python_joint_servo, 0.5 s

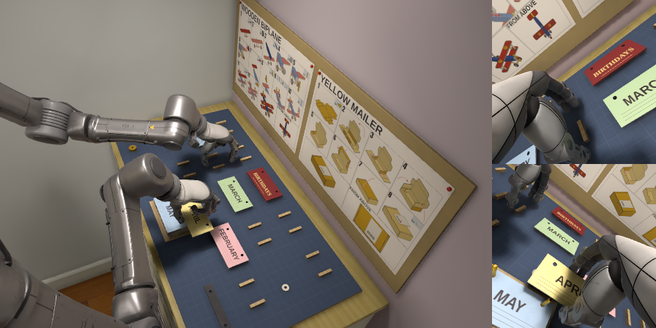R joints 22 17 -60 112 -9 -97 74, 509 -35 79, 0 0 -100, 99 -16 0, 55, tips 13 16 134, 26 87 136, 7 87 135, -11 44 70. L joints 29 19 -39 87 11 -67 38, 686 124 50, 0 0 -100, -99 16 0, 67, tips 12 -10 134, 26 -92 136, 7 -93 136, -11 -44 71. Torso joints 898. Base. Camera 223 -576 868, 45 55 -70, 81 -58 7
right.servo_j([0.380, 0.290, -1.040, 1.951, -0.161, -1.696, 1.284])
right.gripper.move(0.055)
right.move_thumb(0.013, 0.016, 0.134)
right.move_index(0.026, 0.087, 0.136)
right.move_middle(0.007, 0.087, 0.135)
right.move_ring(-0.011, 0.044, 0.070)
left.servo_j([0.504, 0.334, -0.674, 1.526, 0.187, -1.164, 0.667])
left.gripper.move(0.067)
left.move_thumb(0.012, -0.010, 0.134)
left.move_index(0.026, -0.092, 0.136)
left.move_middle(0.007, -0.093, 0.136)
left.move_ring(-0.011, -0.044, 0.071)
torso.move(0.898)
base.move(0.000, 0.000, 0.000)

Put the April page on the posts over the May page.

right.servo_j([0.392, 0.155, -1.144, 1.876, -0.230, -1.756, 1.348])
right.gripper.move(0.053)
right.move_thumb(0.013, 0.017, 0.134)
right.move_middle(0.007, 0.085, 0.135)
left.servo_j([0.505, 0.334, -0.674, 1.527, 0.187, -1.165, 0.667])
left.move_thumb(0.011, -0.010, 0.134)
